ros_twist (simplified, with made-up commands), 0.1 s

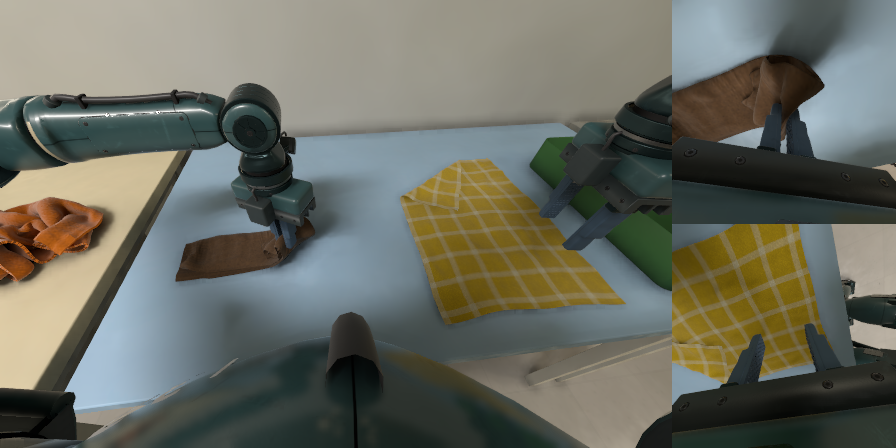R 356 -298 928, -1 1 -100, -100 -1 1, 50. L 379 106 846, -2 -4 -100, -36 -93 4, 8. Base. Head 3 47. Camera 109 4 1178, 68 4 -73, 5 -100 0

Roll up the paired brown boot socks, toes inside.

right_twist: {linear: {x: 0.000, y: 0.000, z: 0.000}, angular: {x: 0.00, y: 0.00, z: 0.00}}
right_gripper: {position: 0.050}
left_twist: {linear: {x: -0.003, y: 0.086, z: 0.043}, angular: {x: -0.55, y: 0.13, z: 0.66}}
left_gripper: {position: 0.007}
cmd_vel: {linear: {x: 0.000, y: 0.000}, angular: {z: 0.00}}
head: {pan: 0.00, tilt: 0.00}
